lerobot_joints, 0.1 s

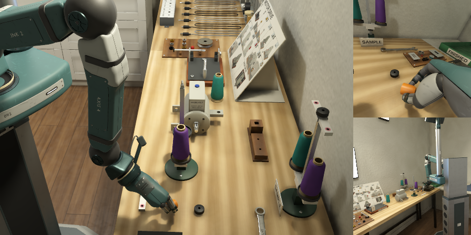R joints -15 63 125 -54 41, 494 155 34, 14 45 -88, 96 -28 1, 8, tips 15 32 124, 15 65 125, 6 44 63. Torso joints 762. Base. Camera 914 -401 848, -46 65 -60, 81 58 0
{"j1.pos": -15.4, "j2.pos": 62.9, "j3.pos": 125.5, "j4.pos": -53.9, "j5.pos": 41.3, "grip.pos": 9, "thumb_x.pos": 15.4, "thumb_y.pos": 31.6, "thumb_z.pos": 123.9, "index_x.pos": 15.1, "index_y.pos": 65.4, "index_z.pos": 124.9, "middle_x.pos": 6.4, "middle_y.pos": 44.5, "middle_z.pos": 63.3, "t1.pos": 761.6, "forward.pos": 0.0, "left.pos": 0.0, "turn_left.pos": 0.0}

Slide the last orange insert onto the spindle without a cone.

{"j1.pos": -15.9, "j2.pos": 60.2, "j3.pos": 124.6, "j4.pos": -46.5, "j5.pos": 32.3, "grip.pos": 0, "thumb_x.pos": 15.6, "thumb_y.pos": 41.3, "thumb_z.pos": 120.8, "index_x.pos": 16.6, "index_y.pos": 55.2, "index_z.pos": 122.3, "middle_x.pos": 6.4, "middle_y.pos": 44.6, "middle_z.pos": 63.2, "t1.pos": 761.6, "forward.pos": 0.2, "left.pos": 0.0, "turn_left.pos": 0.0}
